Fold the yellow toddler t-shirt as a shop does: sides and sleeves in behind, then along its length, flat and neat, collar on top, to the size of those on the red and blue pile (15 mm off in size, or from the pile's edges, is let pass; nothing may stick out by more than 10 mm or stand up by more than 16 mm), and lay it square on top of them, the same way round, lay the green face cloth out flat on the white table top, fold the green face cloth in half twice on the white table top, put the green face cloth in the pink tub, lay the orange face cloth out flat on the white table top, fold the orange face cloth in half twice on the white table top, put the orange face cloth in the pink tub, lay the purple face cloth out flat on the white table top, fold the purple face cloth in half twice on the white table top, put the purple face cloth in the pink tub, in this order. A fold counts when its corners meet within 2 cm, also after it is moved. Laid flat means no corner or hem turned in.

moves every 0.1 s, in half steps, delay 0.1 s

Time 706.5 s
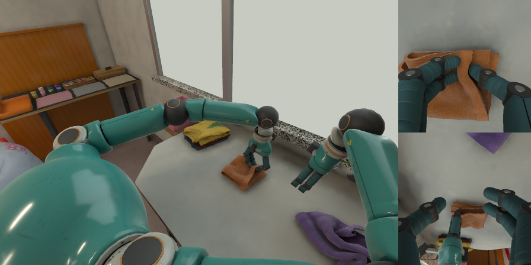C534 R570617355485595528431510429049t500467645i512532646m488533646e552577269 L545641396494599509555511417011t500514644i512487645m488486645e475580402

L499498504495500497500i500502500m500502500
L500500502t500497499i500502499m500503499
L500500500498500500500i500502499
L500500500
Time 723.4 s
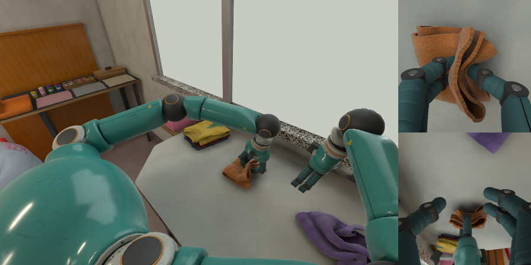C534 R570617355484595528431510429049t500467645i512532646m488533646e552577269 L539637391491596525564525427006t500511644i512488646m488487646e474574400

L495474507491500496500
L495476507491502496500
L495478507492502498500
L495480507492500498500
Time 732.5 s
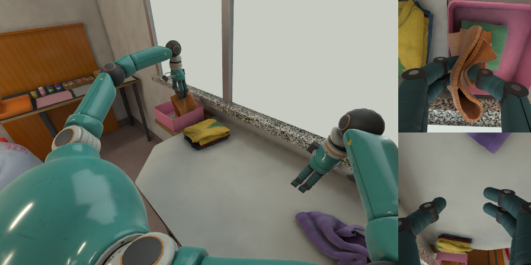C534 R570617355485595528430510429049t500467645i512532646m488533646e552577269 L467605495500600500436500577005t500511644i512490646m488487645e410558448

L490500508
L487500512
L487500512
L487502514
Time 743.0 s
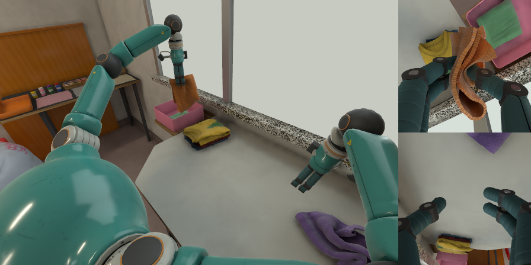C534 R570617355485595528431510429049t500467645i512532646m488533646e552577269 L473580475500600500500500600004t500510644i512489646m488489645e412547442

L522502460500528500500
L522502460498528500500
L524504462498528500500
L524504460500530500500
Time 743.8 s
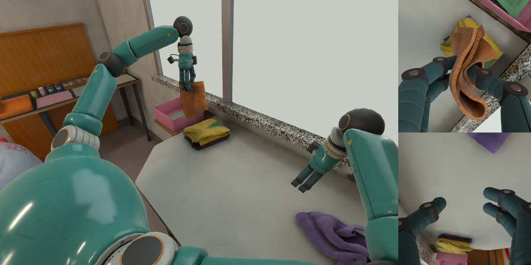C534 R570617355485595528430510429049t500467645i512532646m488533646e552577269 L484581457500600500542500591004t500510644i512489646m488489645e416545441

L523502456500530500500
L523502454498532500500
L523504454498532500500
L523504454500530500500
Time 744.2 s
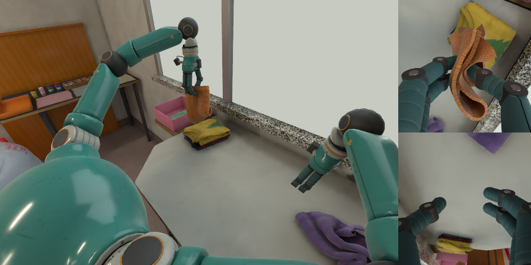C534 R570617355485595528431510429049t500467645i512532646m488533646e552577269 L490581447500600500562500579004t500510644i512489646m488489645e419545439

L523504454500530500500
L524504452500532500500
L522504449500532500500
L522506449500532500500
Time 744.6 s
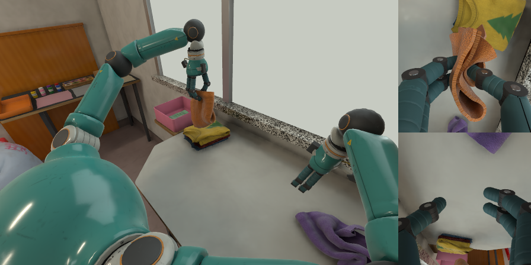C534 R570617355485595528431510429049t500467645i512532646m488533646e552577269 L495582437500600500578500562004t500510644i512489646m488489645e424545438

L522506449500532500500e521494486
L522506449498530500500
L522504449498530500500
L520506451500532500500
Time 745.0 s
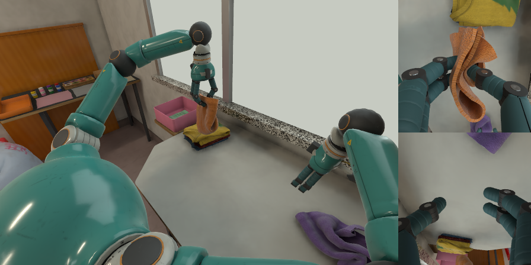C534 R570617355485595528431510429049t500467645i512532646m488533646e552577269 L500583426500600500591500542004t500510644i512489646m488489645e429544435

L520506451500532500500
L522506451500530498500
L522508451500530498500
L522508449500530500500
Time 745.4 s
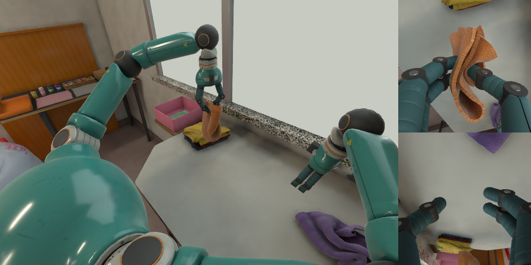C534 R570617355485595528431510429049t500467645i512532646m488533646e552577269 L505585415500600500598500520004t500510644i512489646m488489645e435544432

L522506451500530500500
L522506453500530500500
L522508453500528500500
L522510453500528500500e527498475
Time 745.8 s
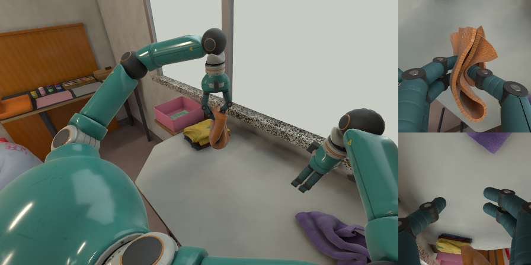C534 R570617355485595528431510429049t500467645i512532646m488533646e552577269 L510586405500600500600500497004t500510644i512489646m488489645e441545428

L521508455498528500500
L521508457498528500500
L521510457500526500500
L521512457500526500500
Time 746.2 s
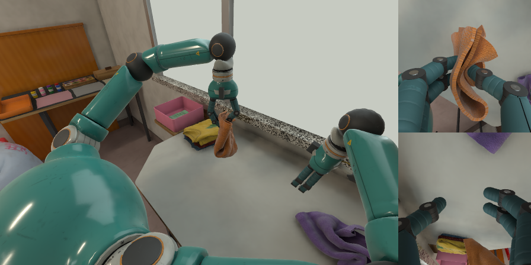C534 R570617355485595528431510429049t500467645i512532646m488533646e552577269 L515588395500600499597500476004t500510644i512489646m488489645e448545422

L520514459500526500500
L520514461500526500500
L520514461500524500500
L520514461500522498500
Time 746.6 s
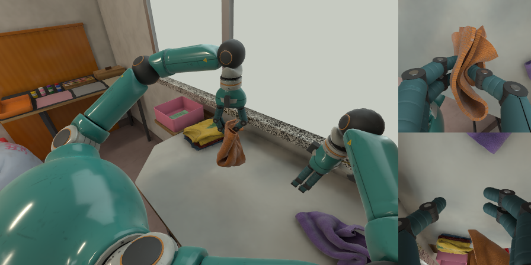C534 R570617355485595528431510429049t500467645i512532646m488533646e552577269 L519591386500600500591500458004t500510644i512489646m488489645e454547417

L520514463500522498500
L517514465500522500500
L517516465500522500500
L517516467500520500500
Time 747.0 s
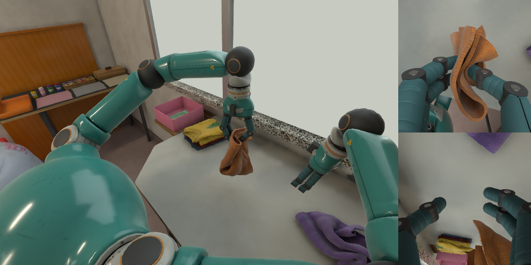C534 R570617355485595528431510429049t500467645i512532646m488533646e552577269 L524594378500600500582500443004t500510644i512489646m488489645e459549412

L516514469498518500500
L516512471498518500500
L516512473500518500500
L513512474500516500500
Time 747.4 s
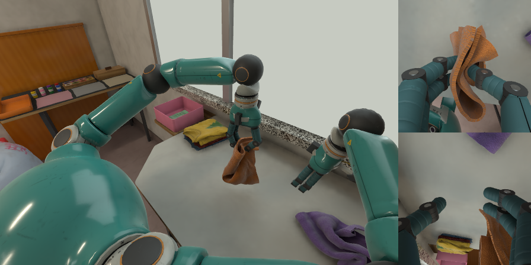C534 R570617355485595528431510429049t500467645i512532646m488533646e552577269 L528597371500600499573500432004t500510644i512489646m488489645e464552406

L513512476500516500500
L511510478500514498500
L507506487500508498500
L501502496
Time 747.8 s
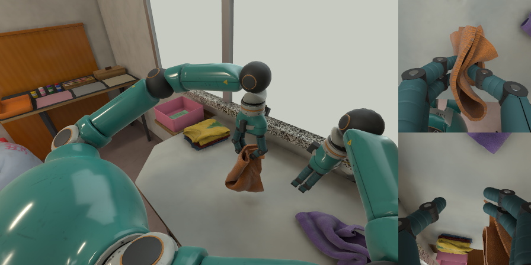C534 R570617355485595528431510429049t500467645i512532646m488533646e552577269 L531600365500600500565500424004t500510644i512489646m488489645e467554402

hold
hold
hold
hold
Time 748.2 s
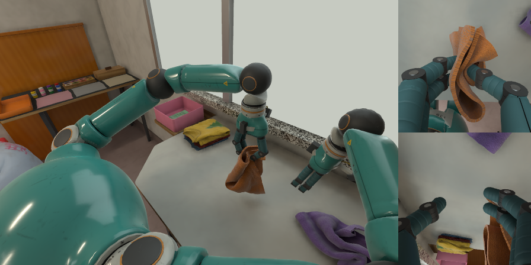C534 R570617355485595528431510429049t500467645i512532646m488533646e552577269 L531600365501600500564499423004t500510644i512489646m488489645e467554402

hold
hold
hold
hold
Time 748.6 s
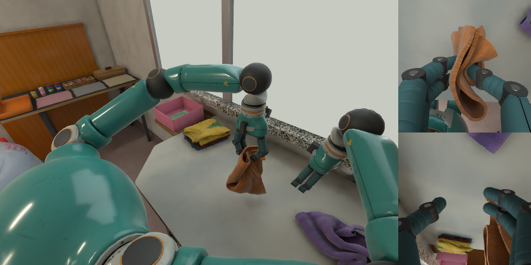C534 R570617355485595528430510429049t500467645i512532646m488533646e552577269 L531600365501600500564499423004t500510644i512489646m488489645e467554402

hold
hold
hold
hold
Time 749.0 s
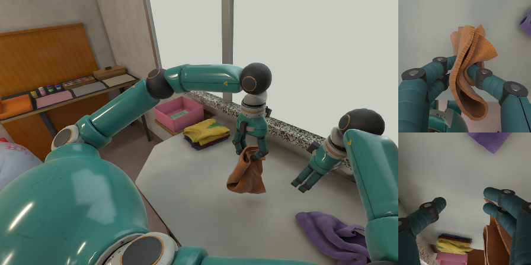C534 R570617355485595528430510429049t500467645i512532646m488533646e552577269 L531600365501600500564499423004t500510644i512489646m488489645e467554402

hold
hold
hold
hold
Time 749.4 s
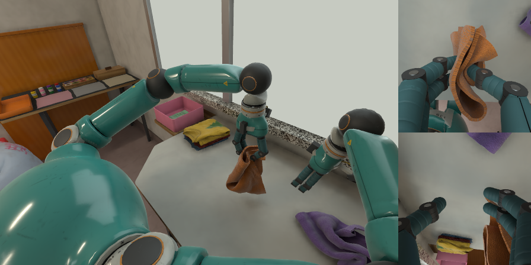C534 R570617355485595528430510429049t500467645i512532646m488533646e552577269 L531600365501600500564499423004t500510644i512489646m488489645e467554402

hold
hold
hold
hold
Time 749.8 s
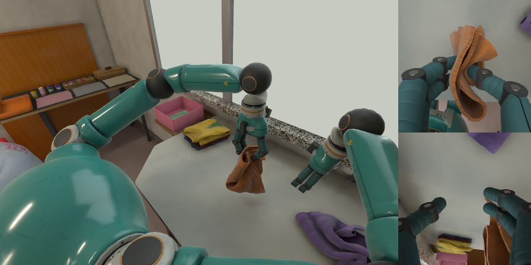C534 R570617355485595528430510429049t500467645i512532646m488533646e552577269 L531600365501600500564499423004t500510644i512489646m488489645e467554402

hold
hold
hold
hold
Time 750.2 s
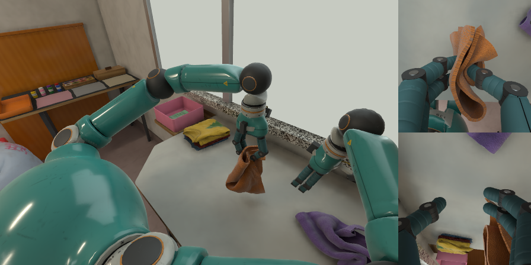C534 R570617355485595528431510429049t500467645i512532646m488533646e552577269 L531600365501600500564499423004t500510644i512489646m488489645e467554402

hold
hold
L500510502
L497520504498500500500
L497526505496500499500
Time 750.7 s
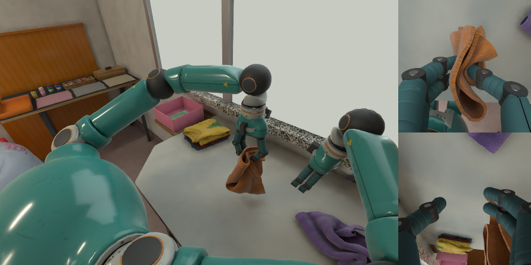C534 R570617355485595528431510429049t500467645i512532646m488533646e552577269 L531602365501600500564499423004t500510644i512489646m488489645e467554402

L495528507496500497500
L492530509496500497500e488506528
L492532511495502497500
L489532514493500495500
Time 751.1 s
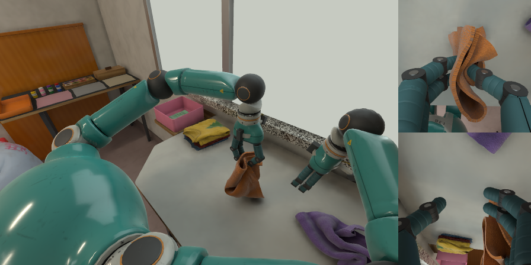C534 R570617355485595528431510429049t500467645i512532646m488533646e552577269 L529608367503600497564496423004t500510644i512489646m488489645e466556407

L487534516491500492500
L484534519491500492500
L483534523491500494500
L481534525489500494500
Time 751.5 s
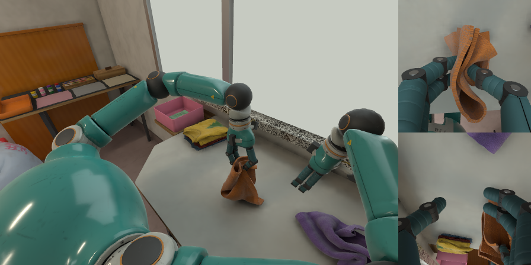C534 R570617355484595528431510429049t500467645i512532646m488533646e552577269 L526616370508599491564488424004t500511644i512489646m488489645e462560417

L478534526489502492500i500509497
L478532526489502492500
L478534528489500492500
L478534528489500492500
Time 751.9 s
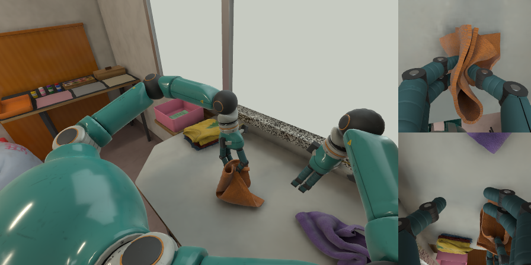C534 R570617355484595528430510429049t500467645i512532646m488533646e552577269 L522623376514598483562478425004t500511644i512489646m488489645e455565428

L478534528489500492500
L478532528491500492500
L476532530491500492500
L478530530489500492500
